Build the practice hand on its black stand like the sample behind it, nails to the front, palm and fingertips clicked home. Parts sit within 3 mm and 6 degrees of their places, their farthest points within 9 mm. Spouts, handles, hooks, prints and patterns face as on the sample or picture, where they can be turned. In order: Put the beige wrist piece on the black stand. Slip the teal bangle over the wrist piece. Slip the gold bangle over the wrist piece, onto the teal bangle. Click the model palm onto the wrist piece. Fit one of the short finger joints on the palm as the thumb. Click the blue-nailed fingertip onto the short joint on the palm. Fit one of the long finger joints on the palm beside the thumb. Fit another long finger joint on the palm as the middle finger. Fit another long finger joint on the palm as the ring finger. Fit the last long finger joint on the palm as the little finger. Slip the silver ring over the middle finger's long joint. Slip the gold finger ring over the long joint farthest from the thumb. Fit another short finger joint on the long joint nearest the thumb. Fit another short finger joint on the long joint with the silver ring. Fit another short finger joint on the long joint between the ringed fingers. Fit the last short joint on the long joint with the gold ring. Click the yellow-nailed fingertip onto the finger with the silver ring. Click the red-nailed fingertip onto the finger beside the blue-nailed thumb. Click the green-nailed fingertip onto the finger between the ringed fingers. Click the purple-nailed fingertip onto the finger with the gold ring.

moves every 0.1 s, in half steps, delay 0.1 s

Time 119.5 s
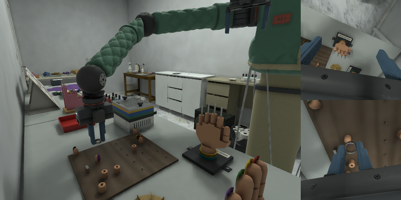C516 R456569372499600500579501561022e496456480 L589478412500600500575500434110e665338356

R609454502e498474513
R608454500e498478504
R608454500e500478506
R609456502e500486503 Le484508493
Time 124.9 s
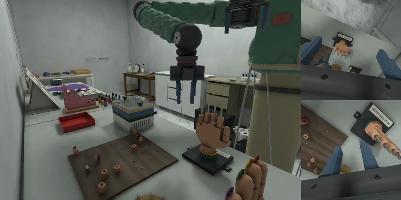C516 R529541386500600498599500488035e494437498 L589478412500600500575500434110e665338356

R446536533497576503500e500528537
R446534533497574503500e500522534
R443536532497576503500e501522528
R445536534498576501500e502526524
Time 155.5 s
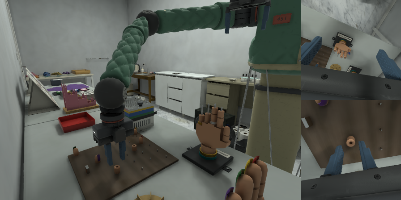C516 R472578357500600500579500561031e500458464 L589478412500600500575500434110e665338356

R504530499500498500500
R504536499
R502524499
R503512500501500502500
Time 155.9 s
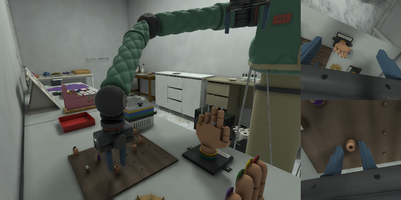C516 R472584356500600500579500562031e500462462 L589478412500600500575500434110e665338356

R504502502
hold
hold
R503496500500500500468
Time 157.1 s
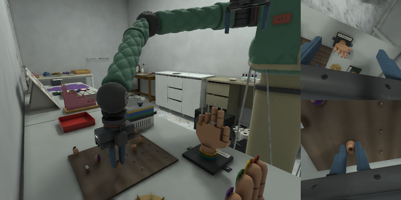C516 R474579357500600500579500562017e500459463 L589478412500600500575500434110e665338356

R579428522e491460526
R590434526e492462525
R596440526e494470524
R595440525e494470521
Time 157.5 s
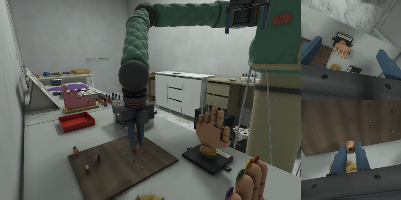C516 R491565362499600500579501562017e497448471 L589478412500600500575500434110e665338356

R596440526e497468518
R595440525
R596440526
R596438526499502498500
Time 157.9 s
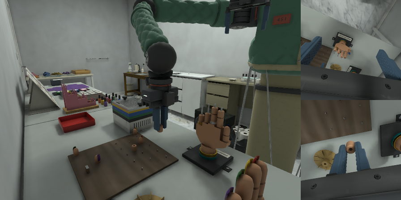C516 R510554367499600500579501562017e496440477 L589478412500600500575500434110e665339356

R597438528e501472507
R596440526
R595440525
R596442526
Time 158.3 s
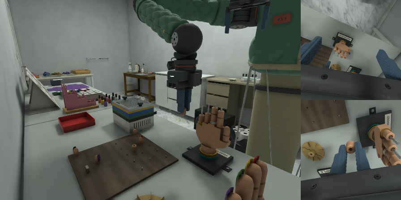C516 R529541372500600499579501561017e496432482 L589478412500600500575500434110e665338356

R589442524e503476495
R582450522e503476492
R561480516e503494485
R536512509e500514484
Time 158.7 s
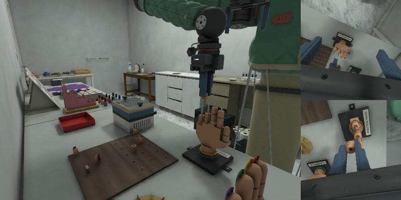C516 R547531377500600499579501561017e496426482 L589478412500600500575500434110e665338356

R515518503e500516487
hold
hold
hold
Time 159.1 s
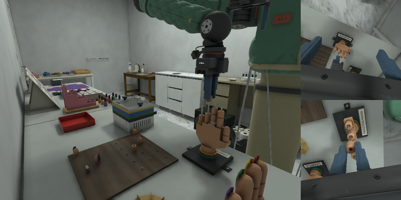C516 R549534378500600500579500561017e496428480 L589478412500600500575500434110e665339356

R503504500
R504514499
R504522499
R503524500
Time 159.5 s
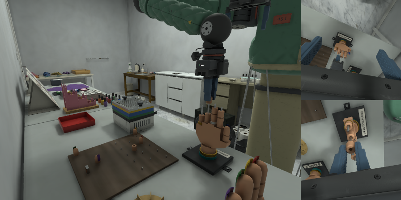C516 R550536378500600500579500561017e496428480 L589478412500600500575500434110e665338356

R501530502
R504532502
R504524502
R503514500
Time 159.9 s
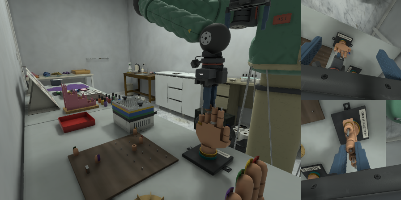C516 R549543378500600500579500561017e496432479 L589478412500600500575500434110e665338356

R503506500
Re502498487
hold
hold
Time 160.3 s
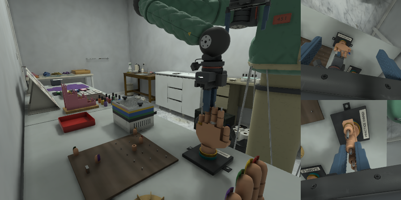C516 R549544378500600500579500561017e496433478 L589478412500600500575500434110e665338356

hold
hold
R503496500502500499515
hold
hold
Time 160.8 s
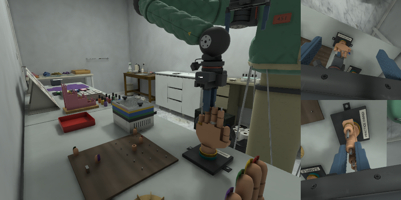C516 R549544378500600500579500561017e496432477 L589478412500600500575500434110e665338356

hold
R503494500
R504476502
R501454502
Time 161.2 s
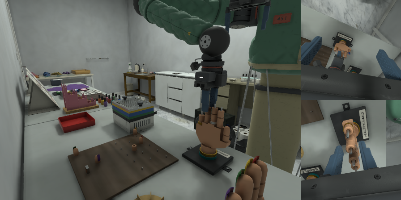C516 R549544378501600500579499561032e496432477 L589478412500600500575500434110e665338356

R486434502
R467430504
R441468511
R421514512e494512536
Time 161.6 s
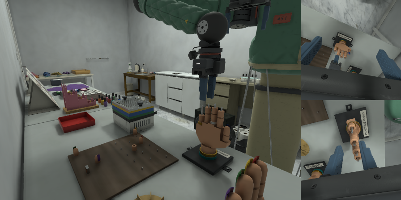C516 R546533378501600500579499561032e496427483 L589478412500600500575500434110e665338356

R414546513e495526522
R414554510e496530517
R418558512
R419558513
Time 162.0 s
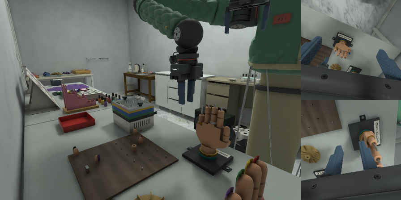C516 R528540381501600500579499561032e495431490 L589478412500600500575500434110e665338356

R419554513500500503500
R419556513e499532498
R419556513 Le486510493
R421556512
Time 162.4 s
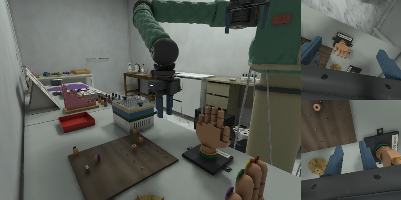C516 R510553383501600501579499561032e494437494 L589478412500600500575500434110e666339356

R417556513
R418560515
R427556510
R438560508
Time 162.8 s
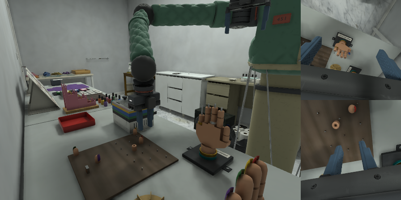C516 R492565386501600501579499561032e494444494 L589478412500600500575500434110e665338356

R464550504
R488540502e502528469
R501520502e502518475
hold
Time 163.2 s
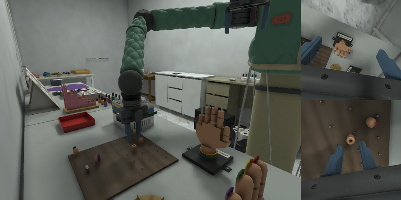C516 R483577387501600501579499561032e494450492 L589478412500600500575500434110e666338356

hold
R503496500
R503500500
R502514499
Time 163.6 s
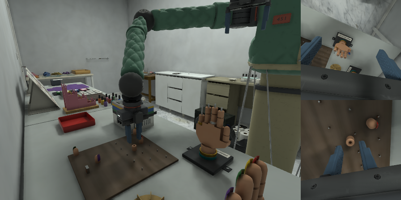C516 R483578387500600500579500561032e494450491 L589478412500600500575500434110e665338356

R502530499
R502534499
R503526500
R503512500
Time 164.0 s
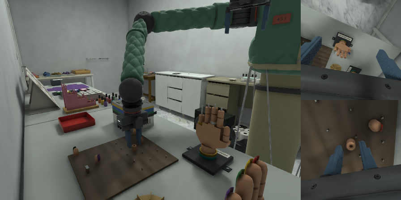C516 R483583387500600501579499561032e495454489 L589478412500600500575500434110e665338356

hold
hold
hold
R504496502498500501468
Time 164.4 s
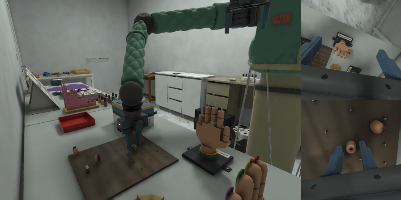C516 R483585387500600500579500561032e495455489 L589478412500600500575500434110e665338356

hold
R501496502500500500500
hold
R503494500
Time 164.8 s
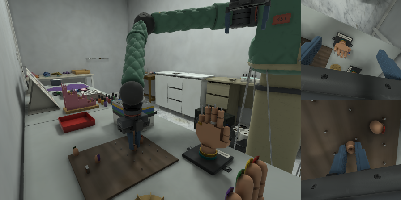C516 R483585387500600500579500561017e495455489 L589478412500600500575500434110e665338356

R507476499
R513452500e499482498
R531430500e498468507
R553422497e498468504
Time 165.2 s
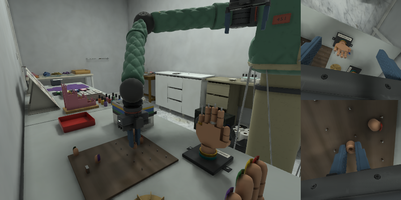C516 R484581387500600500579500561017e495452491 L589478412500600500575500434110e665338356

R574424495e500468503 Le485512492
R585432495e499474498
R588436496e500478497
R587436494e500476497
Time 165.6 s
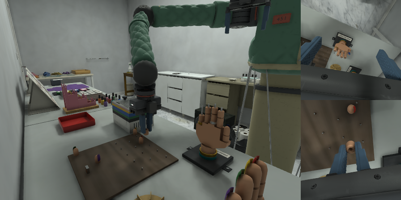C516 R498566386499600500579501561017e494444494 L589478412500600500575500434110e665338356

R590436494e501476492
R587436494e501476489
R590434494e501476486
R590434494e503474479
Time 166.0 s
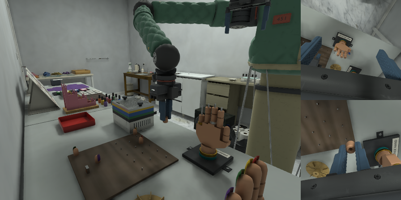C516 R515553385500600500579501561017e494437494 L589478412500600500575500434110e665338356

R590436494
R590436494500500500500
R586438493
R580448495
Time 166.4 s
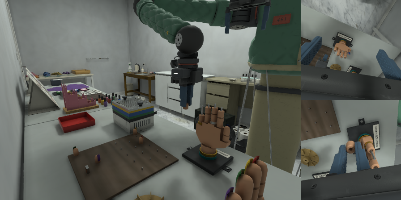C516 R533540384499600500579501561017e495431491 L589478412500600500575500434110e666338356

R556480497e502492472
R530510498
R513516500
hold
